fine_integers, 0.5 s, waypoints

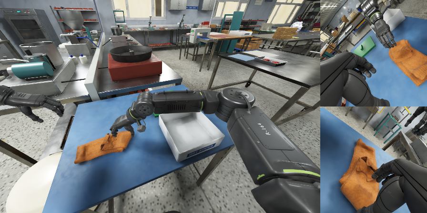R 445 102 853, 1 8 -100, 14 99 8, 62, tips 13 2 104, 17 77 105, 4 77 105, -10 77 102, -23 78 91. L 493 361 962, 3 -13 -99, -23 96 -14, 55, tips 13 -5 105, 18 -73 105, 3 -73 105, -11 -73 102, -23 -75 92. Base. Camera 137 -13 1259, 76 -12 -64, -16 -99 0
44498,10157,85300,2227,31231,1274,6220,1280,201,10450,1744,7653,10531,371,7709,10523,-1034,7703,10184,-2324,7817,9057,49267,36050,96162,-3676,30952,-2160,5537,1284,-521,10453,1766,-7307,10530,310,-7329,10533,-1078,-7344,10191,-2325,-7515,9158,0,0,0

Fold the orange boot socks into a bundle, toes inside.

44534,9302,83064,2397,31267,1352,6227,1286,157,10460,1794,7579,10536,376,7716,10518,-1024,7725,10165,-2309,7826,9086,49292,36130,96189,-3676,30953,-2165,5665,1233,-437,10405,1757,-7389,10567,289,-7354,10536,-1083,-7349,10187,-2301,-7557,9136,2,4,-2
